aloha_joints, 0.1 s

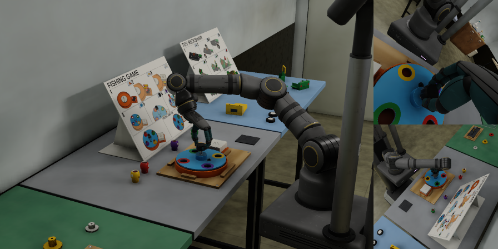R joints -155 -57 -104 67 -25 114 -123, 431 113 86, 0 0 -100, -98 19 0, 24, tips 13 20 104, 20 56 105, 5 57 105. Torso joints 368. Base. Camera -413 1419 761, 53 -77 -36, -82 -57 0
[-2.698, -0.997, -1.807, 1.170, -0.431, 1.998, -2.155, 0.30, 0.013, 0.020, 0.104, 0.020, 0.056, 0.105, 0.005, 0.057, 0.105, 0.368, 0.000, 0.000, 0.000]

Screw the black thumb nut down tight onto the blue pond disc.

[-2.686, -1.003, -1.808, 1.193, -0.436, 1.980, -2.158, 0.12, 0.014, 0.037, 0.100, 0.019, 0.046, 0.102, 0.005, 0.049, 0.102, 0.368, 0.000, 0.000, 0.000]
